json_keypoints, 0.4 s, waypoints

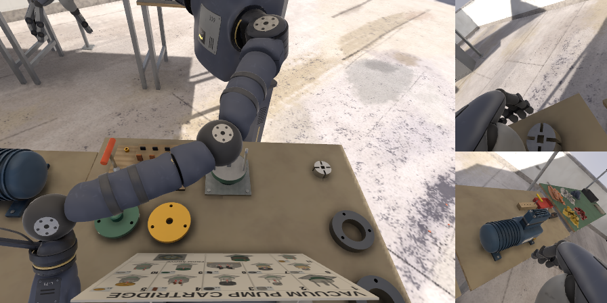R 509 -85 1177, 0 0 -100, 100 0 0, 96, tips 15 -12 123, 21 106 124, 4 106 125, -13 107 122, -28 104 102. L 717 491 914, 11 -5 -99, -41 -91 0, 75, tips 15 -2 124, 21 -92 126, 4 -92 125, -12 -93 122, -28 -92 108. Base. Camera 519 706 1490, -39 -53 -75, -84 53 6
{"right": {"points": [509.3, -85.0, 1297.2, 451.3, -85.0, 1177.2, 567.3, -85.0, 1177.2], "thumb": [14.9, -12.0, 123.1], "index": [21.1, 105.6, 124.2], "middle": [3.9, 106.3, 125.3], "ring": [-12.5, 106.7, 121.6], "little": [-28.2, 104.4, 102.2]}, "left": {"points": [703.2, 496.9, 1032.8, 697.6, 447.7, 913.7, 736.2, 534.4, 913.8], "thumb": [14.9, -1.8, 124.4], "index": [20.8, -91.7, 125.6], "middle": [4.1, -91.7, 125.2], "ring": [-12.5, -92.6, 121.6], "little": [-27.7, -92.4, 108.1]}, "base": [0.0, 0.0, 0.000]}

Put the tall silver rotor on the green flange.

{"right": {"points": [509.6, -85.2, 1296.7, 451.5, -85.2, 1176.7, 567.5, -85.2, 1176.7]}, "left": {"points": [704.3, 499.7, 999.3, 698.9, 451.0, 880.1, 737.1, 536.9, 880.3], "thumb": [15.1, -1.7, 124.1], "index": [20.7, -91.9, 125.6], "middle": [4.1, -91.4, 125.2], "ring": [-12.5, -92.4, 121.6], "little": [-28.0, -94.6, 107.4]}}
